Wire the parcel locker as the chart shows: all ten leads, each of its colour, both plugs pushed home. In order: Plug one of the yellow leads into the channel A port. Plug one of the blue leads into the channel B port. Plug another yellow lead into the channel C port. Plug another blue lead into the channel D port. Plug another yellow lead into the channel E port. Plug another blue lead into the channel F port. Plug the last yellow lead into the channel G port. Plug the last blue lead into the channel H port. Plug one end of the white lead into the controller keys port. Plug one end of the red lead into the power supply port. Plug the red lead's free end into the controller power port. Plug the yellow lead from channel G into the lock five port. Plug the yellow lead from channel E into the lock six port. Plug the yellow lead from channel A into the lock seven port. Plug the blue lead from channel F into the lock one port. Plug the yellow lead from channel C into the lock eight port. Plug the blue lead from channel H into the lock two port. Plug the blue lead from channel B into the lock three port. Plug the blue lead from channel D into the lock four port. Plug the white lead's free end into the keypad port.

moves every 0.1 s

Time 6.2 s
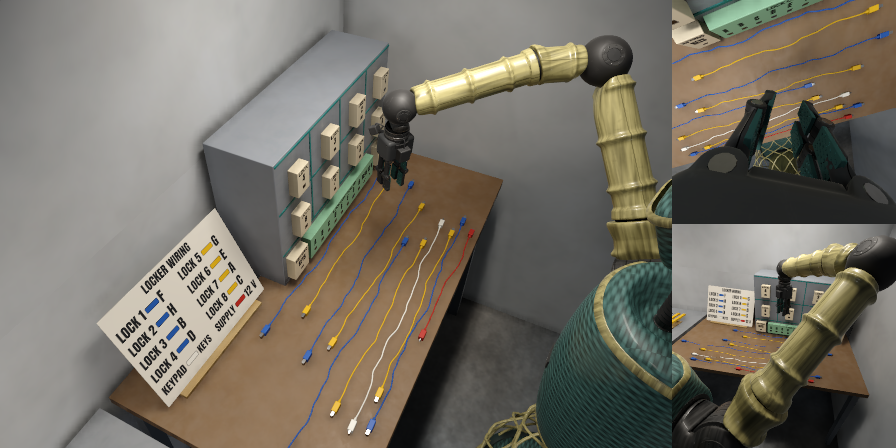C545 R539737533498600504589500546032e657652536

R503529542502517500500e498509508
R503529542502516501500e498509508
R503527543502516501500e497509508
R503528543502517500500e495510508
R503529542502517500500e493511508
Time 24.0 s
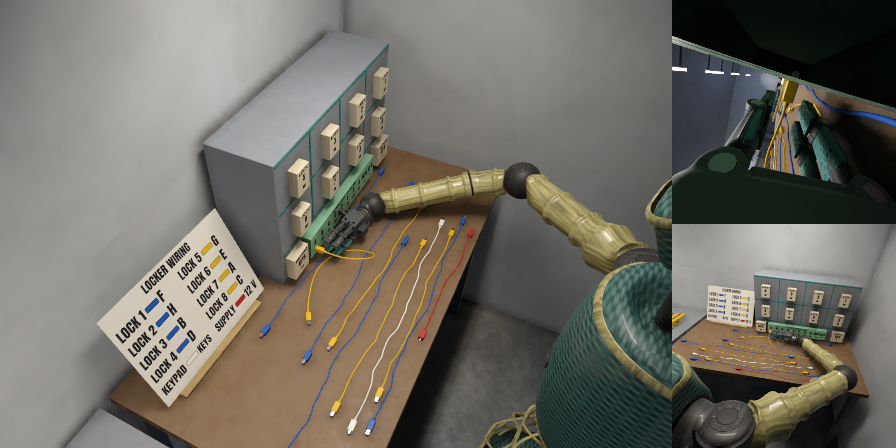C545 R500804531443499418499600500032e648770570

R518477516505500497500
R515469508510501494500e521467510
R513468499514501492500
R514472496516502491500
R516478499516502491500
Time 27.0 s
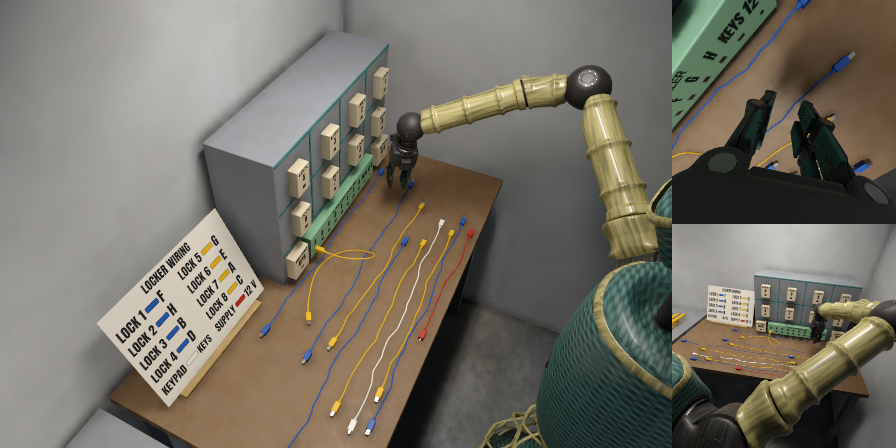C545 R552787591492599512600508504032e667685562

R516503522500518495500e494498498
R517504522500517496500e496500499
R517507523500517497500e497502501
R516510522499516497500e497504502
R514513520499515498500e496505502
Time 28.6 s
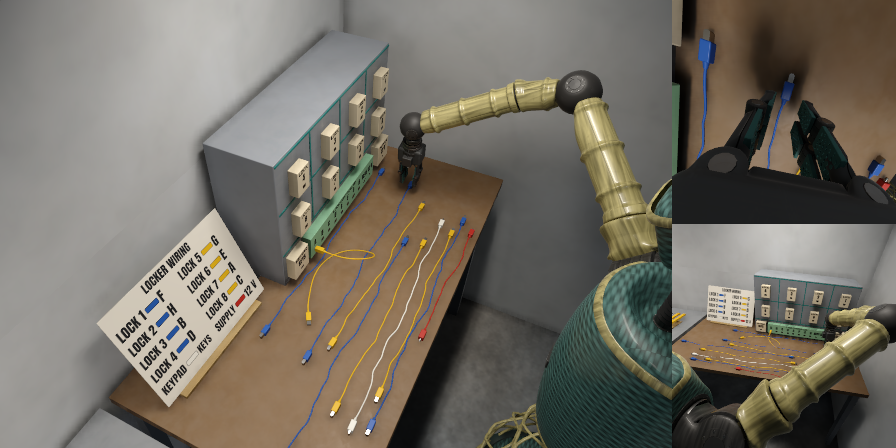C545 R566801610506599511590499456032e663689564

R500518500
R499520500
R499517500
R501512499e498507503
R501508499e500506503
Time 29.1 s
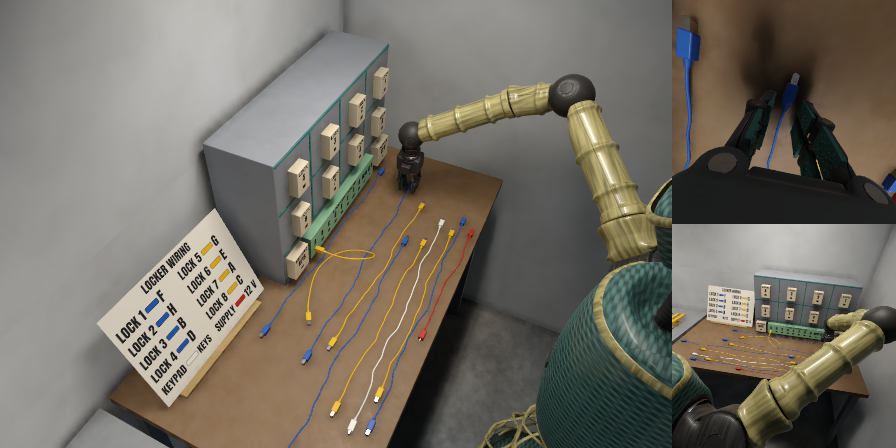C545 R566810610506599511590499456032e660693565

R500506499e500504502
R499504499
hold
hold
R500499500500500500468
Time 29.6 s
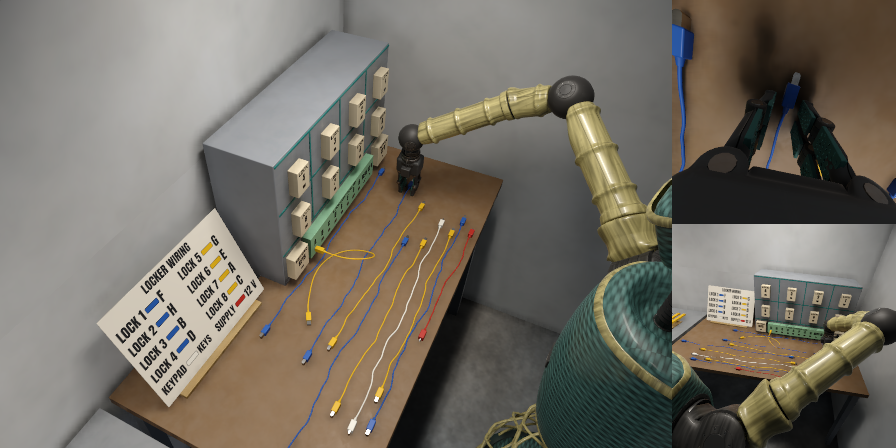C545 R566812610506599511590499456032e660694565

R500499500
hold
R500499499
hold
hold
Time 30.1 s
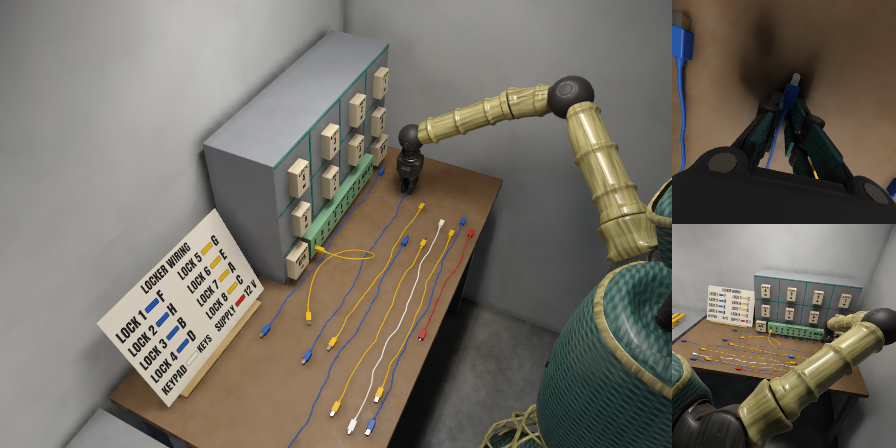C545 R566812610506599511590499456014e660694565

R499485499501499501500
R498470497501497501500
R494465488501491503500e516486496
R489470480502486505500e519489497
R486480475502484506500e517491498
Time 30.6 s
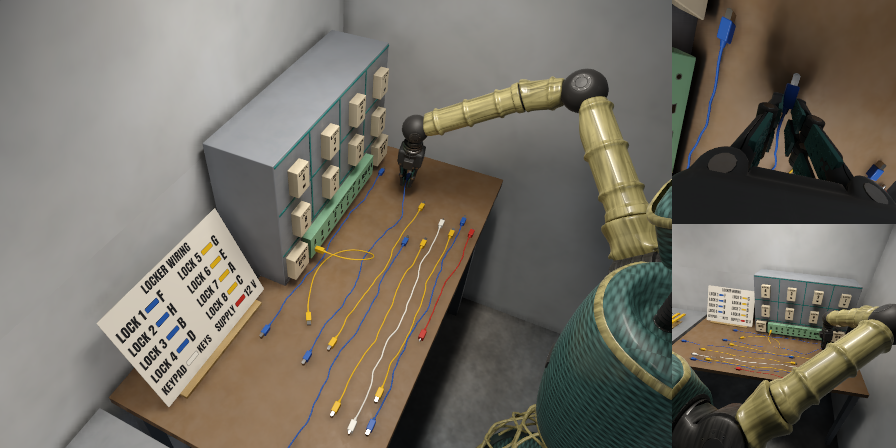C545 R562798604498599515595506471014e666688564

R485487473502484507500e515496500
R485492473502484508500
R485494474501484509500
R486495475500484509500
R486497476499484509500e517511506
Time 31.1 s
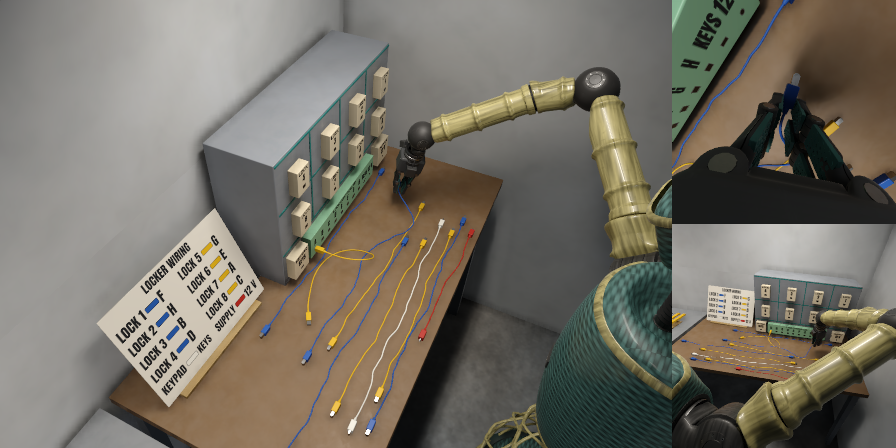C545 R554794590479597513598521501014e674687564

R487497477499484510500e518515508
R487497478499485511500e518517508
R487497477498485511500
R488498477497485511500
R487498478496485511500
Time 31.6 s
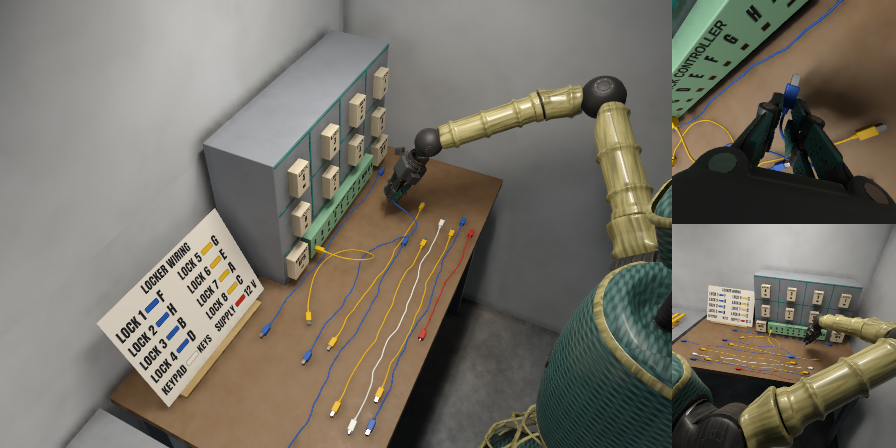C545 R547793577458591501587540528014e683695568

R488498479496486512500
R488499479495486512500
R488499478494486512500
R488499478493487512500
R488499479492487512500e508535509
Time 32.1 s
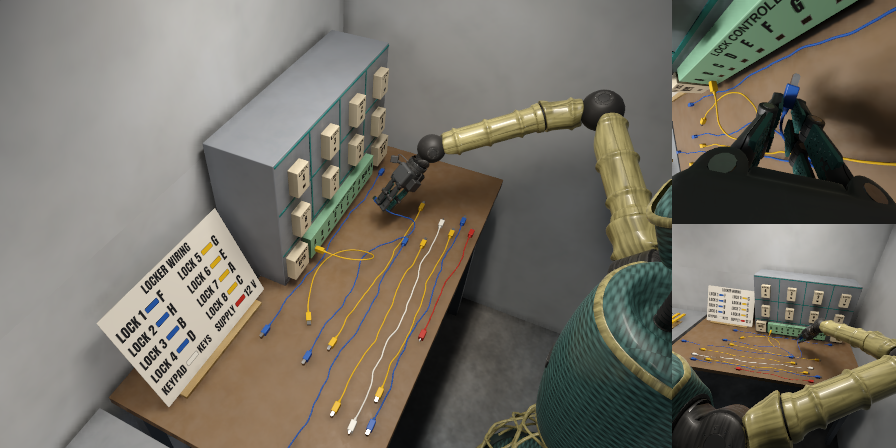C545 R540792565442579479567561543014e688709572

R488499479492488512500e505535508
R488499479491488512500e502534507
R487499478490488512500e499533506
R487500478490489512500e496532505
R487500478489490511500e494534505
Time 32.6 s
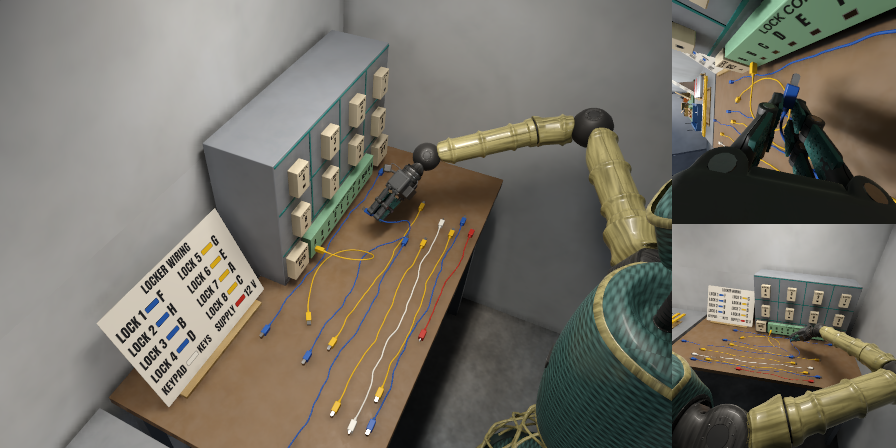C545 R534792553435560454543580543014e688726576

R487500477488490511500e492532504
R487502477487490511500e487531503
R485503476487490511500e485532502
R484503476486491510500e480532502
R483505476486492510500e478534500
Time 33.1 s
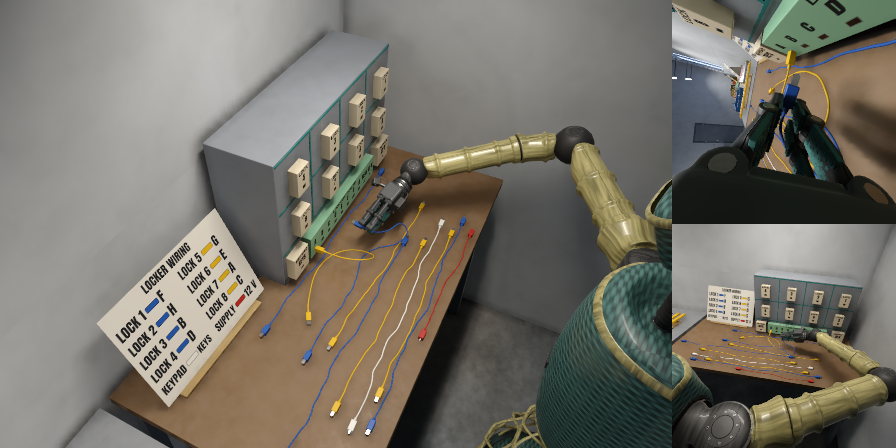C545 R526792540436534431520594528014e680742577

R482509477486492510500
R481516478485492509500
R480520483485493508500
R479522489487495507500
R477518496490496505500
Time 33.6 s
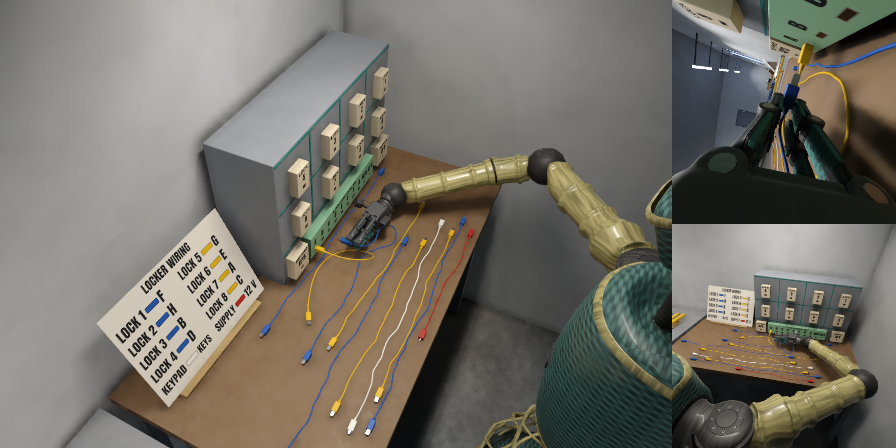C545 R515802532444506418503600505014e664761575

R477513502494498503500
R481508505
R486504505499500501500
R493501503
hold
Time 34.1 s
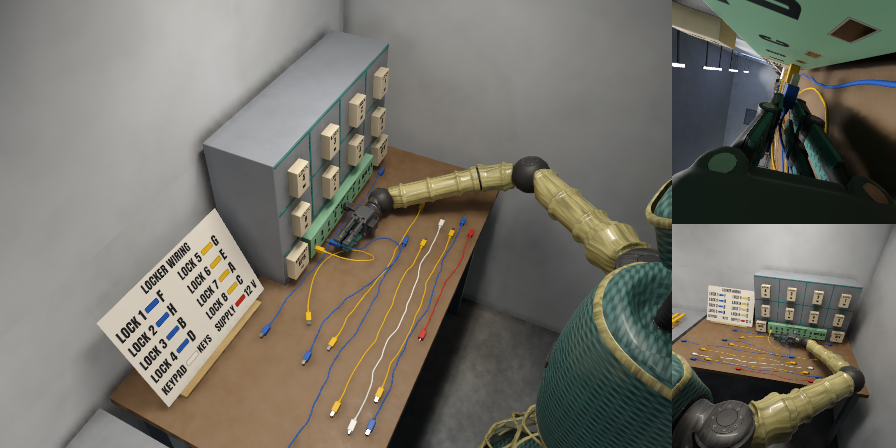C545 R507805534445501417500600501014e653766572

hold
hold
R499500499
hold
hold
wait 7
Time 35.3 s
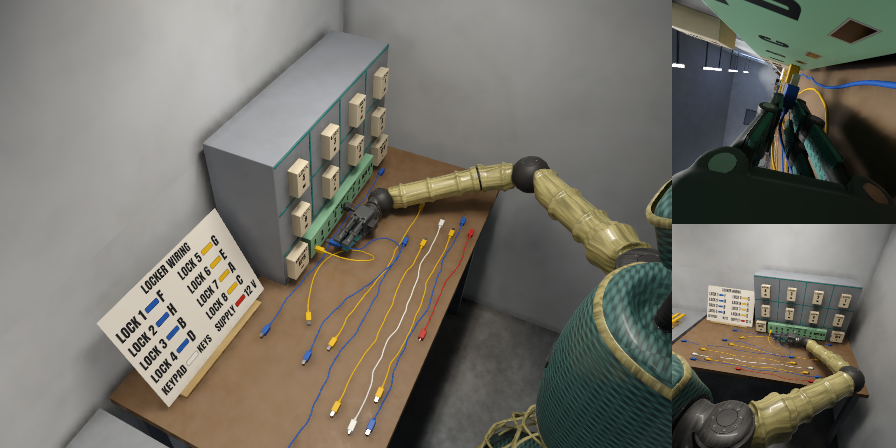C545 R507805534445501417501600501014e653766572

R496500502500501500500
R492500504
R490500504500501499500
R492499503
R496499502
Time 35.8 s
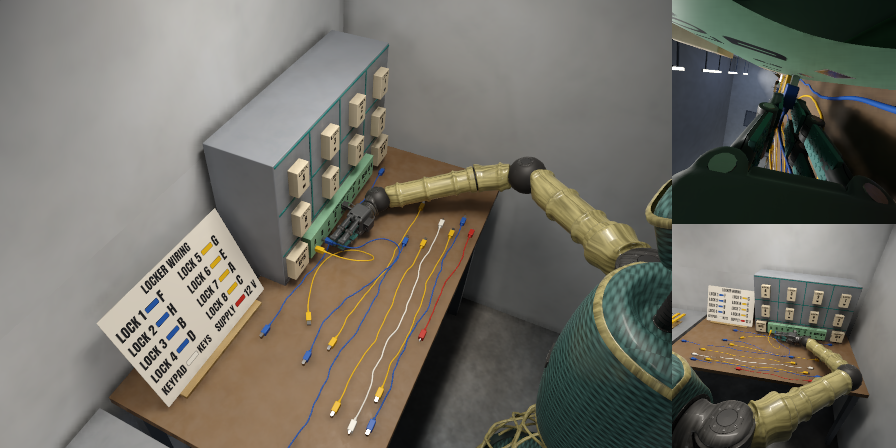C545 R504805536444501417501600501014e650767571

hold
hold
R496500502
R493500503e495503498
R492500504e493503498
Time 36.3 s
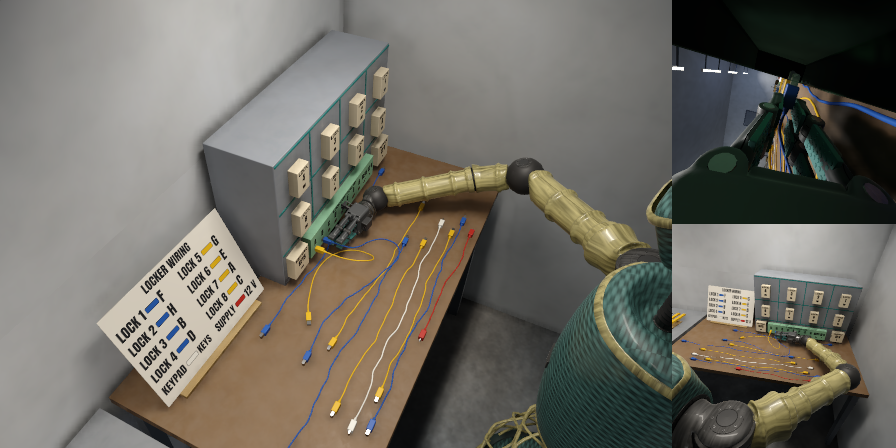C545 R503805536445502417501600501014e648767570

R492500504e494502498
R492500503e496503498
Re500502499
hold
hold
R498500501
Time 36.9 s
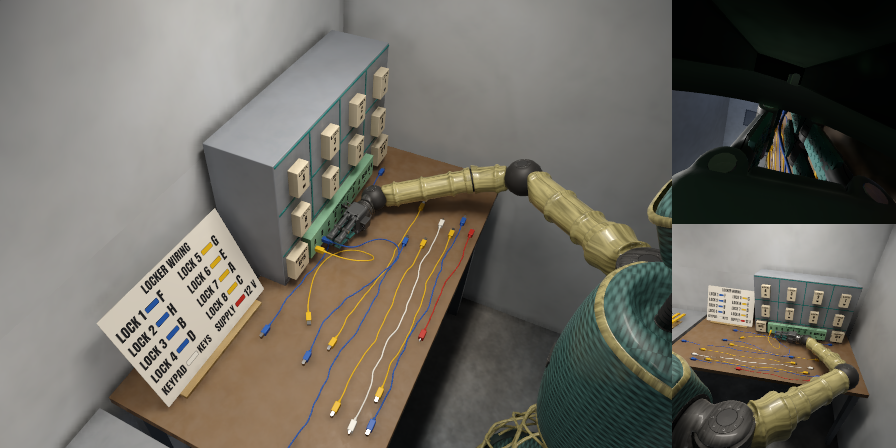C545 R502805537444502417501600501014e647768570

R500500500
R501500499
hold
hold
R500499499500500500518
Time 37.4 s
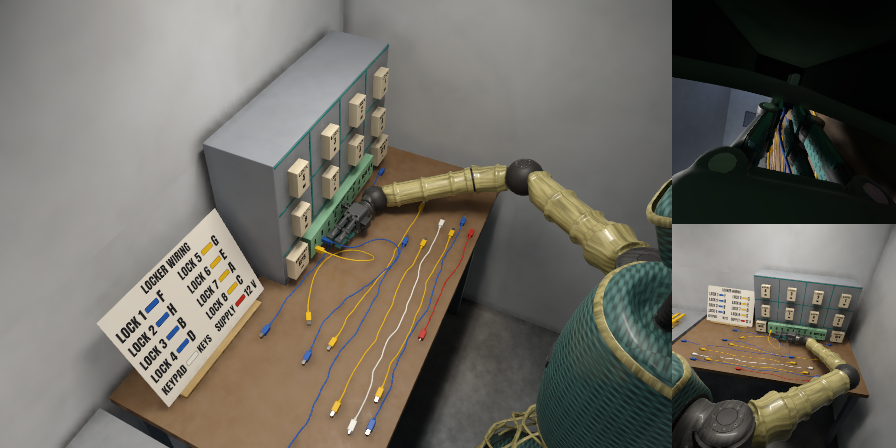C545 R502805537444502417501600501014e648768570

hold
hold
hold
hold
hold
R506499508
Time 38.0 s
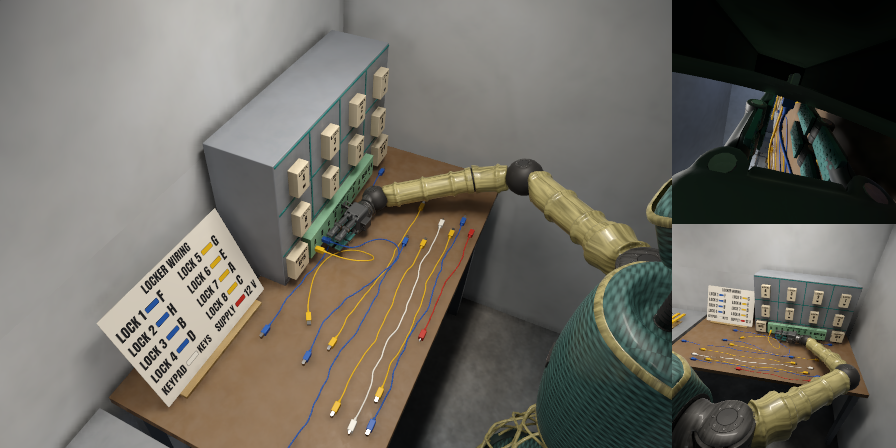C545 R502805537444501417501600501032e648768570

R513497516501500500500
R517488520503500499500
R517480516506500497500
R514474508510501494500
R510473500514501492500
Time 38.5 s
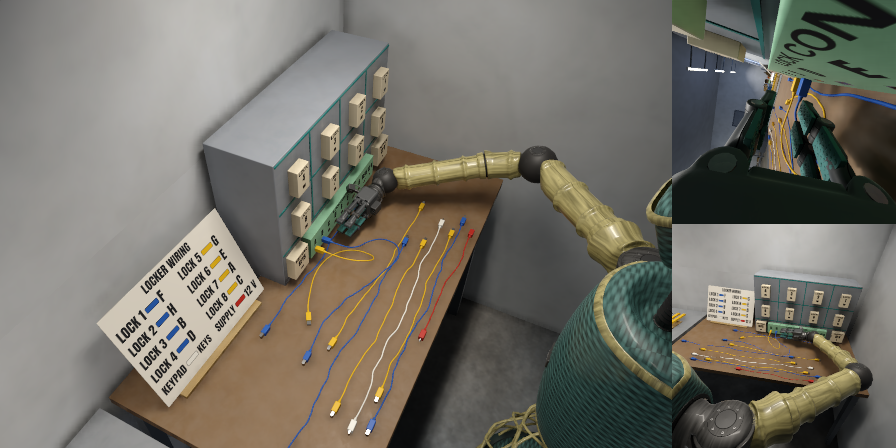C545 R510796545443514419507599513032e657758574

R509475496516502491500
R510479495516503491500
R513483497516503491500
R516487500516503490500e517463501
R518491504516504490500
